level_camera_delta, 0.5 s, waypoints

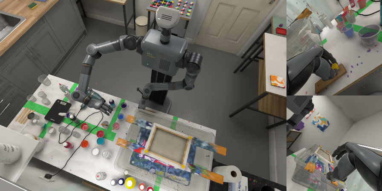R -239 999 398, 58 77 -26, 70 -63 -33, 55, tips 17 11 124, 27 82 125, 6 83 125, -16 82 121. L -2 1317 544, 0 100 0, 35 0 94, 0, tips 16 -37 122, 25 -61 125, 6 -46 122, -13 -40 58. Base. Camera 1365, 1 89 46, 100 -1 0

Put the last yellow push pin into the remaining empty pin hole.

R500500500499499500500t500499500i500500500m500500500 L500488500500499500499t504480492i499517494m500503499r500498498 B500500500
